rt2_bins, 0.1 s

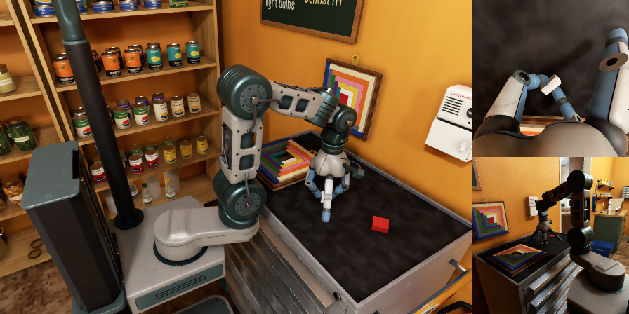R 503 -68 983, 1 0 -100, -77 63 -1, 15, tips 0 -17 157, 117 0 143, 0 17 157, -118 0 143. Base. Camera -34 -585 1567, 35 77 -54, 90 -43 -2

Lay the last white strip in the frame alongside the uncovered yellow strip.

0 128 128 129 128 128 128 255 128 128 128 128 128 129 128 128 128 129 128 129 128 128 128
